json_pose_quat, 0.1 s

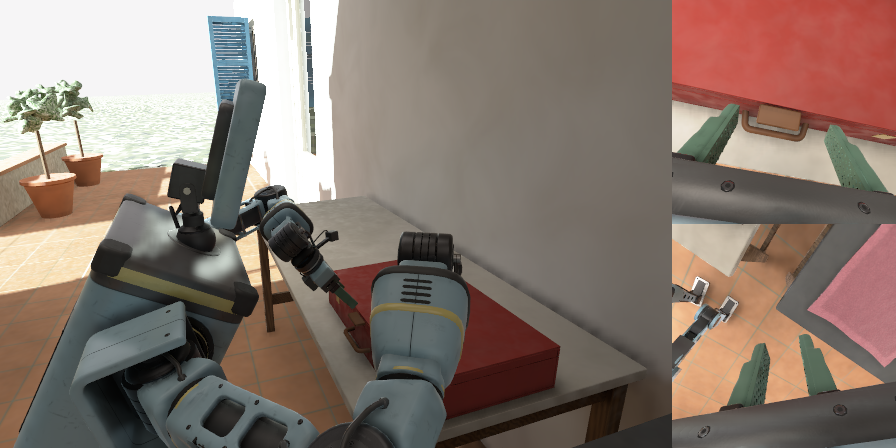R 428 -320 1041, 1 0 -100, 73 -68 1, 30. L 462 112 977, 64 -1 -77, -1 -100 1, 85. Base. Camera 137 -797 1480, 30 90 -31, 94 -33 -3
{"right": {"position": [0.428, -0.320, 1.041], "rotation": [0.002, 0.916, 0.400, 0.004], "gripper": 0.030}, "left": {"position": [0.462, 0.112, 0.977], "rotation": [0.005, 0.940, -0.004, 0.342], "gripper": 0.085}, "base": [0.000, 0.000, 0.000]}

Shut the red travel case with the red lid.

{"left": {"position": [0.457, 0.112, 0.999], "rotation": [0.005, 0.955, -0.004, 0.295]}}
